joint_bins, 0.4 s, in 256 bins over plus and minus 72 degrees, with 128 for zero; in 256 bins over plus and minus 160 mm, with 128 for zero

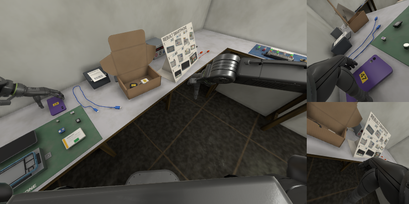R joints 116 63 -114 128 64 -68 72, 481 -215 118, 0 0 -100, 100 0 0, 81, tips 13 -10 103, 18 89 104, 3 90 105, -11 90 102, -24 88 86. L joints 90 67 -107 45 140 -71 -86, 519 538 25, 0 0 -100, -62 79 0, 81, tips 13 11 103, 18 -89 104, 3 -89 105, -11 -90 102, -24 -88 86. Torso joints 607. Base. Camera 129 -3 471, 63 -4 -78, -6 -100 0

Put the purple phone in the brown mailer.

128 128 128 128 128 128 128 255 128 128 128 128 128 128 128 128 128 128 128 128 128 128 128 132 130 119 133 132 133 129 255 128 128 128 128 128 128 128 128 128 128 128 128 128 128 128 128 128 128 128
